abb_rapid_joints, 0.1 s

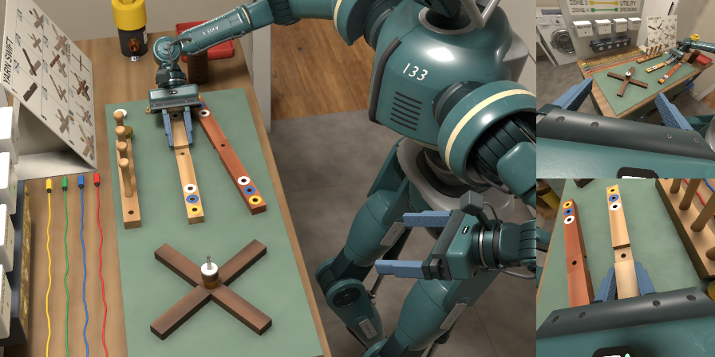R joints 24 63 -32 79 -62 74 -89, 448 -340 30, 13 76 -63, 99 -17 0, 32. L joints -41 51 79 132 125 -74 142, 297 346 330, 64 -66 -39, -75 -66 -12, 110. Torso joints 438. Base. Camera 769 1025 1221, -26 -68 -69, -93 37 0
T_ROB_R: MoveAbsJ [23.6,62.6,-31.8,78.8,-62.2,73.6,-89.2], vmax, fine, tool0;
T_ROB_R: g_MoveTo 31.6;
T_ROB_L: MoveAbsJ [-40.7,51.1,79.1,132.1,125.3,-74.4,141.9], vmax, fine, tool0;
T_ROB_L: g_MoveTo 110.0;
Set_torso [437.9];
Set_base [0.0,0.0,0.0];

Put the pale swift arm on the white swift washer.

T_ROB_R: MoveAbsJ [26.1,62.8,-32.2,82.1,-63.0,74.5,-85.4], vmax, fine, tool0;
T_ROB_R: g_MoveTo 0.8;
T_ROB_L: MoveAbsJ [-40.7,51.1,79.1,132.0,125.3,-74.4,141.9], vmax, fine, tool0;
Set_base [0.0,0.2,0.0];
